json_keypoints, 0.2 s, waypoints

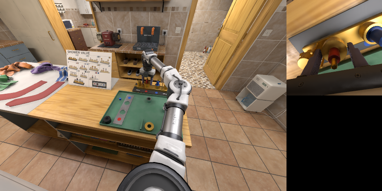R 896 155 932, 1 0 -100, -15 -99 0, 58. Base. Camera 251 21 1380, 72 19 -67, 25 -97 0
{"arm": {"points": [895.0, 154.8, 1052.1, 902.3, 193.4, 932.2, 890.4, 115.9, 932.1]}, "base": [0.0, 0.0, 0.000]}

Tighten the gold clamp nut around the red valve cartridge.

{"arm": {"points": [894.4, 154.9, 1051.0, 883.0, 191.5, 930.7, 909.6, 117.7, 931.4]}, "base": [0.1, 0.0, 0.000]}
